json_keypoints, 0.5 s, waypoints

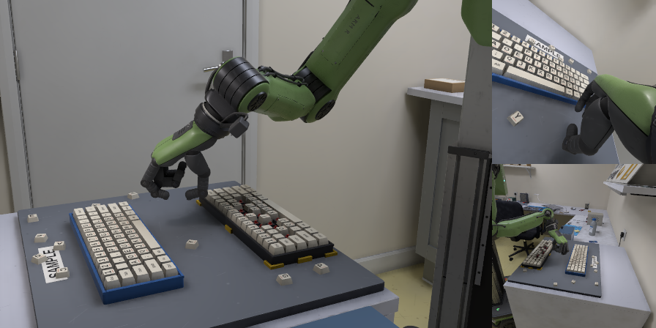R 412 -417 62, -14 -11 -98, 63 -78 0, 13, tips 17 27 107, 17 67 108, 6 43 74, -10 40 66. Base. Camera 994 187 364, -75 -60 -28, -62 78 1
{"arm": {"points": [428.2, -403.1, 180.5, 401.1, -403.5, 62.5, 422.0, -429.6, 62.5], "thumb": [17.3, 26.9, 106.7], "index": [17.2, 67.2, 107.7], "middle": [6.2, 43.4, 74.1], "ring": [-10.4, 40.2, 66.3]}, "base": [0.0, 0.0, 0.000]}

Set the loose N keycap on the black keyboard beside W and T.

{"arm": {"points": [578.6, -529.4, 164.6, 554.2, -533.2, 45.9, 577.3, -557.8, 46.8], "thumb": [17.3, 26.8, 106.7], "index": [17.0, 67.1, 107.9], "middle": [6.2, 43.5, 73.6], "ring": [-10.4, 40.2, 66.4]}}
